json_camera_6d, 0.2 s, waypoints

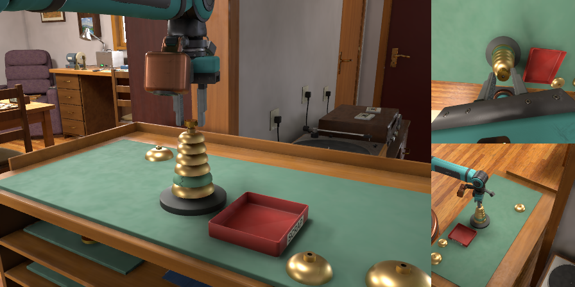R -49 -47 717, 1 96 28, 98 5 -21, 33. Camera 341, -1 -96 -28
{"arm": {"position": [-0.049, -0.047, 0.717], "rotation": [0.215, -0.279, 0.936, 0.977, 0.049, -0.209], "gripper": 0.033}}

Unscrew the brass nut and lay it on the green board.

{"arm": {"position": [-0.049, -0.047, 0.717], "rotation": [0.053, -0.282, 0.958, 0.999, 0.003, -0.055], "gripper": 0.002}}
